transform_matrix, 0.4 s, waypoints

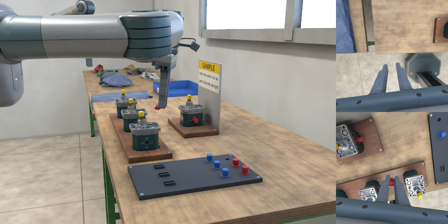R 571 -118 134, -10 4 -99, -42 -91 0, 14. L 369 503 213, 0 0 -100, 11 -99 0, 25. Base. Camera 310 -1114 368, 26 93 -25, 96 -27 -1
right matrix: 0.901 -0.422 -0.101 0.571 -0.419 -0.907 0.044 -0.118 -0.110 0.003 -0.994 0.134; gripper: 0.014
left matrix: 0.993 0.114 0.002 0.369 0.114 -0.993 0.004 0.503 0.003 -0.003 -1.000 0.213; gripper: 0.025
base: 0.000 0.000 0.000

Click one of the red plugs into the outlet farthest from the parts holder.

right matrix: 0.585 -0.791 -0.181 0.508 -0.757 -0.612 0.228 0.014 -0.291 0.004 -0.957 0.179; gripper: 0.000
left matrix: 0.993 0.114 0.003 0.369 0.114 -0.993 0.004 0.503 0.003 -0.003 -1.000 0.213
